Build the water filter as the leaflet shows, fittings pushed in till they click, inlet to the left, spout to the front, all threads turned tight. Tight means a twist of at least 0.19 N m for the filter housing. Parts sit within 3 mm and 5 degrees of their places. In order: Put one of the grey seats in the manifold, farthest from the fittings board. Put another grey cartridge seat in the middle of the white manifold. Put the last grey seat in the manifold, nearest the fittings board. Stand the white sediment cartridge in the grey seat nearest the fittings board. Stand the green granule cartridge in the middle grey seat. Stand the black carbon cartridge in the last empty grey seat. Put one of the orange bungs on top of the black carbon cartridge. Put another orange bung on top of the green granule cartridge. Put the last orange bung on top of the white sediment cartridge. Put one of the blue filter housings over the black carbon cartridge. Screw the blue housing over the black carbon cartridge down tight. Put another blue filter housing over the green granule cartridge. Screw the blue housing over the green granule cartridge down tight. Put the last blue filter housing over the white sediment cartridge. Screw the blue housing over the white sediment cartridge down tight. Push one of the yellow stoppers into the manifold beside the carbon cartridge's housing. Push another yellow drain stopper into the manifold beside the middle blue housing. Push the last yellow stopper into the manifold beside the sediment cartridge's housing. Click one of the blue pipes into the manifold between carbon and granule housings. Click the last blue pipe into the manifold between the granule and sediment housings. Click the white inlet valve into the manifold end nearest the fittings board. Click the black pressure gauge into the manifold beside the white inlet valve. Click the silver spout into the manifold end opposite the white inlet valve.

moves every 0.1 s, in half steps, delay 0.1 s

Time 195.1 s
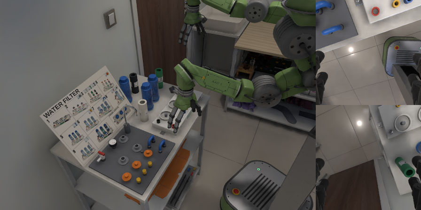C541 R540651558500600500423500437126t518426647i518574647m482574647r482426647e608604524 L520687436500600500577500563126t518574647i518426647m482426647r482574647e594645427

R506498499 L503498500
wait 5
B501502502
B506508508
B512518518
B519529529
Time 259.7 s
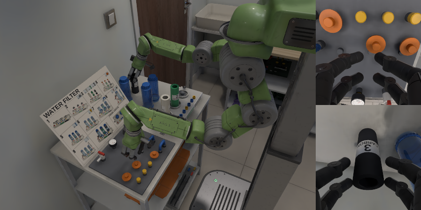C541 R454701544460591510474499403051t519466646i518533646m482533646r482467647e548645503 L463708410488599507450500413015t518516647i518485647m482485646r482516646e545662393

Rt500504500i500496500m500495500r500505500
Rt500504500i500496500m500495500r500505500
Rt500504500i500496500m500495500r500505500
Rt500504500i500496500m500495500r500505500
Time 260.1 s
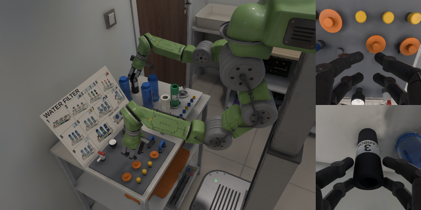C541 R454701544460591510474499403040t519472646i518528646m482527647r482473647e548645503 L463708410488599507450500413015t518516647i518485647m482485646r482516646e545662393

Rt500504500i500496500m500495500r500505500
Rt500504500i500496500m500495500r500505500
Rt500504500i500496500m500499500r500501500
Rt500499501i500496501
Rt500501500i500497500m500495499r500505499
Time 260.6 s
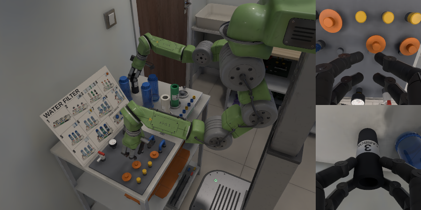C541 R454701544460591510474499403031t519476647i518523647m482523647r482477647e548645503 L463708410488599507450500413015t518516647i518485647m482485646r482516646e545662393

Rt500506498i500492497m500489497r500512497
Rt500509497i500489496m500487496r500514496
hold
R503492500m500488496
R504480498m500487496r500513496
R508464499500508500500
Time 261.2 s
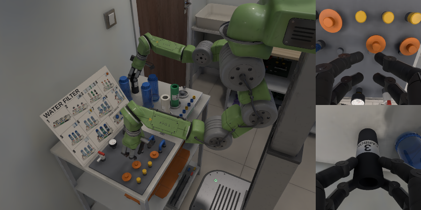C541 R454701544460591510474499403028t519478646i518522646m482521646r482478647e549645503 L463708410488599507450500413015t518516647i518485647m482485646r482516646e545662393

R517454501500518500500
R534444502501526498500i500489496r500514495
R558440501500532497500t499509497i500487495m500485495r500516494e531500484 Le497502500
R579440497498534499500t499510497i500485495m500484494r500517494
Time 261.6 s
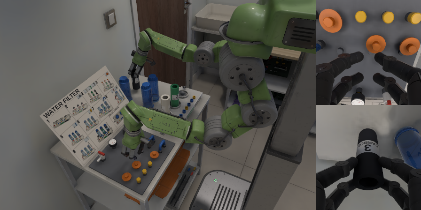C541 R458692544462591515463500407028t519478646i518522646m482521646r482478647e551645502 L463708410488599507450500413015t518516647i518485647m482485646r482516646e545662393

R592448494498534499500m500483494
R597460488498534496500
R599468482498534496500
R601476476498532496500
